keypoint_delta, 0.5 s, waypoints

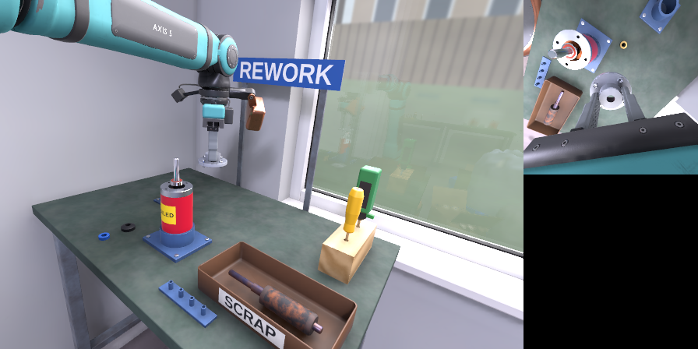R -107 172 638, 0 100 0, -15 0 99, 37. Camera 1168, 3 32 95, 100 -9 0

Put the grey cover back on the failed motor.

R433451434497501508500501489
